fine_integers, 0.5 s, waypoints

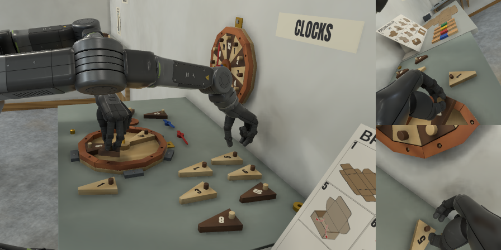R 728 -251 66, 0 0 -100, 100 1 0, 30, tips 15 24 125, 24 69 126, 7 70 125, -10 40 66, -21 39 59. L 365 -192 77, -8 -12 -99, -35 93 -8, 3, tips 16 -38 124, 24 -54 125, 6 -58 125, -10 -42 56, -22 -41 51. Base. Camera 276 -943 455, 36 85 -39, 93 -36 5
72805,-25075,6629,-22042,-22354,72,2997,1506,2433,12453,2350,6890,12556,664,6971,12545,-985,4023,6611,-2097,3889,5929,36498,-19210,7726,5403,-29943,1554,291,1553,-3819,12439,2404,-5392,12524,554,-5827,12508,-992,-4218,5625,-2158,-4138,5102,0,0,0

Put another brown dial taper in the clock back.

72825,-25091,6596,-22045,-22351,79,2994,1525,2521,12455,2399,6902,12555,667,6976,12542,-996,4048,6539,-2100,3901,5886,36431,-18764,7308,3830,-30098,1201,0,1453,-4619,12139,2277,-5040,12395,550,-5265,12247,-998,-4279,5560,-2105,-4100,5128,-3,-7,1
